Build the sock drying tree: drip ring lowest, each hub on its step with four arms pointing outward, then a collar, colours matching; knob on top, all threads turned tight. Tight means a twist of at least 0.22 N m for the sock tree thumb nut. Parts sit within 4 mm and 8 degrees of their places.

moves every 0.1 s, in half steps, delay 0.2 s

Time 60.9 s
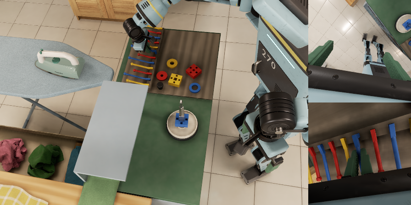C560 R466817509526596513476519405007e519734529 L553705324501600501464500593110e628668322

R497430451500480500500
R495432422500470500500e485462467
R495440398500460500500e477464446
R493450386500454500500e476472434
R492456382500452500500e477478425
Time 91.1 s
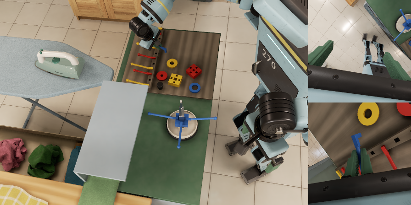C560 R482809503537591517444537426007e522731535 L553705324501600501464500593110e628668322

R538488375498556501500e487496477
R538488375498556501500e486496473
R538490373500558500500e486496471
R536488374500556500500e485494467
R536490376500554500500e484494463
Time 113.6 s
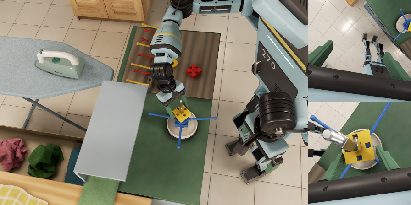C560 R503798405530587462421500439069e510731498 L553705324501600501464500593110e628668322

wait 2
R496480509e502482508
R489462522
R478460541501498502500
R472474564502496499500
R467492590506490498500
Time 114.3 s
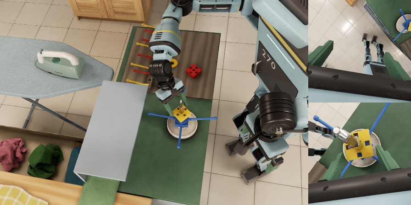C560 R502794407530587462421500439069e510728500 L553705324501600501464500593110e628668322

R464514610508484500460e512502557
R465526620511480501460e513504555
R465528622511476503460e513506548
R465528622513474503472e513508540
R463528622513474503500e512506534
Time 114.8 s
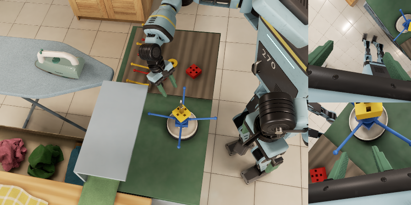C560 R492794436534590472430504429039e514728517 L553705324501600501464500593110e628668322

R463530622514474505500e510506530
R461530623514472505500e511506526
R461526623514472505500e511506524
R463528622514472506500e510506522
R461530621512474507500e510508522
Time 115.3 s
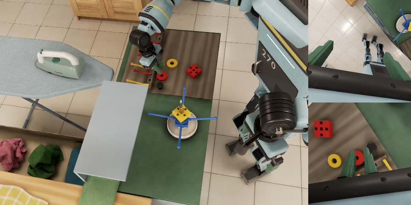C560 R481802469535593491450510414018e517730526 L553705324501600501464500593110e628668322

R460526619512476507500e510508520
R463528614510478506500e507510517
R465524605508480506500
R469520590508484506500
R477518573505490505500
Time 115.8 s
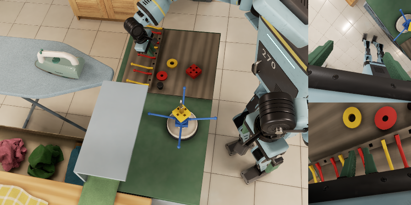C560 R472809499531595506468516407018e520732530 L553705324501600501464500593110e628668322

R487522551503494503500
R494524531
R497514513
R499504502
hold
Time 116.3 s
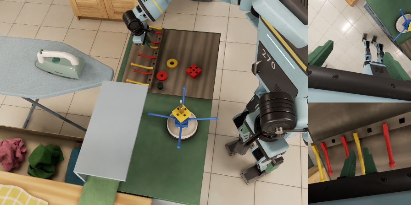C560 R466815516527596512476519405018e521736533 L553705324501600501464500593110e628668322

R500500500
R500502500
R504518501500498500500
R509534504
R510536506
R507526504
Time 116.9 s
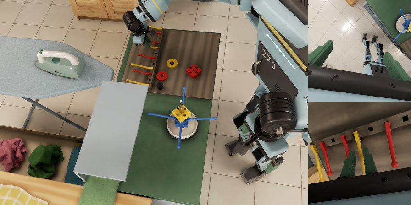C560 R466817517526596513477519405018e521736533 L553705324501600501464500593110e628668322

R504514501
R502504499502500499500
hold
R500500500500500500482
hold
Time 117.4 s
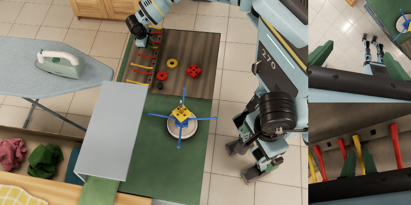C560 R468823518526596513477519405018e521739533 L553705324501600501464500593110e628668322

hold
hold
hold
hold
R500490500
R500476500e501482502
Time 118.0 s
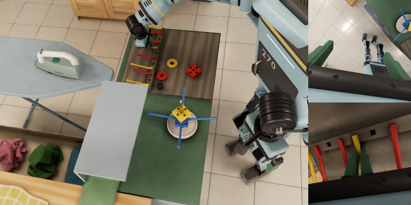C560 R468823518526596513477519405007e521739533 L553705324501600501464500593110e628668322

R500464500
R502460499
R516462489500494500500
R532464474500488500500
R557470457500478500500
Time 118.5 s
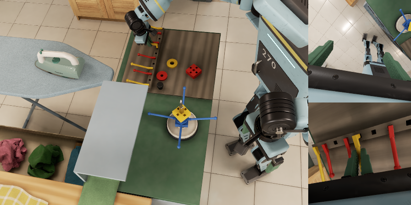C560 R469815517526596513477519405007e522735534 L553705324501600501464500593110e628667322

R578476443500468500500
R590478434500460500500
R593480431499454498500e516484519
R593480431499448498500e507484509
R592478427499444498500e497486497
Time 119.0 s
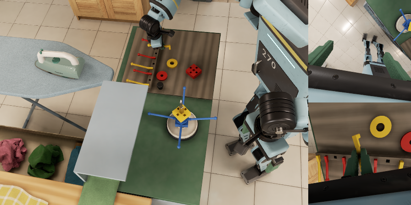C560 R490807502519596521510520402007e529729544 L553705324501600501464500593110e628668322

R589480424499440498500e487488485
R583476417498438501500e476486467
R575478411499436498500e462484446
R565478403499434498500e454482425
R552476394499432498500e451478406
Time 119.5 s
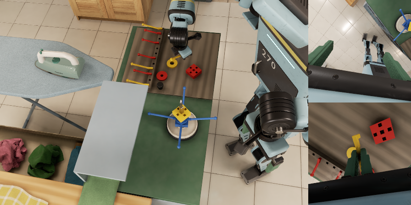C560 R514801481504596528561520424007e524725538 L553705324501600501464500593110e628668322

R542476389498432499500e454476392
R528478384498434499500
R514476380498434501500
R503476377498436501500
R493478377498438501500
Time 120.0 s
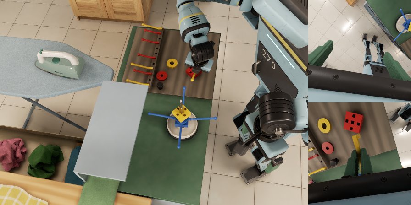C560 R524795453489596526593519470007e514720515 L553705324501600501464500593110e628668322

R485478378498440501500e498484401
R479478377498442499500e504486408
R477478378498446499500e509492412
R475480380498452501500
R478482390498458501500
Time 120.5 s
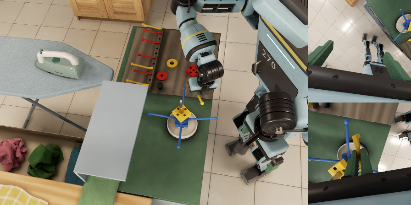C560 R520788416477596514594518530007e512716481 L553705324501600501464500593110e628668322

R480486404498466501500
R480490420498476501500
R480496441498486501500
R481508476498494501500
R483516505
